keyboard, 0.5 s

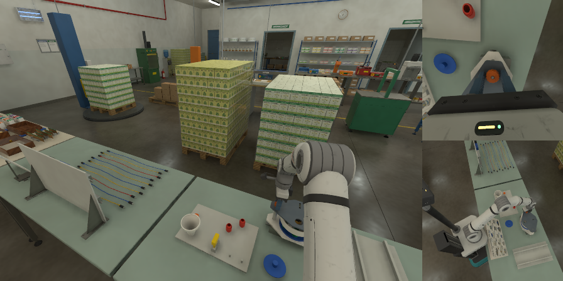R 322 681 611, 0 100 0, 29 0 96, 35. Base. Camera 838, 0 48 88, 100 0 0

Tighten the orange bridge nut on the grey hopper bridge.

> w1 q58
